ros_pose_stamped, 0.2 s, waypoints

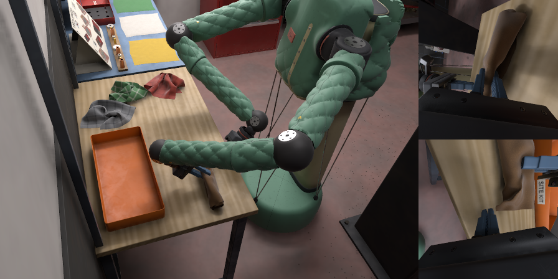R 545 265 872, 66 14 -74, 75 0 66, 2. L 652 346 901, -76 24 -60, 62 1 -79, 15. Base. Camera 967 1176 2011, -25 -65 -72, -95 31 5
right_pose: {position: {x: 0.5452, y: 0.2653, z: 0.8716}, orientation: {x: 0.643, y: 0.676, z: 0.297, w: 0.205}}
right_gripper: {position: 0.0020}
left_pose: {position: {x: 0.6522, y: 0.3458, z: 0.9011}, orientation: {x: -0.666, y: -0.597, z: 0.229, w: 0.385}}
left_gripper: {position: 0.0154}
base: {forward: 0.0000, left: 0.0000, turn_left: 0.000}

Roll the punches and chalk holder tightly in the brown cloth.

right_pose: {position: {x: 0.5477, y: 0.2645, z: 0.8763}, orientation: {x: 0.643, y: 0.676, z: 0.297, w: 0.205}}
right_gripper: {position: 0.0060}
left_pose: {position: {x: 0.6525, y: 0.3464, z: 0.9052}, orientation: {x: -0.665, y: -0.596, z: 0.229, w: 0.387}}
left_gripper: {position: 0.0000}
base: {forward: -0.0001, left: 0.0000, turn_left: 0.000}
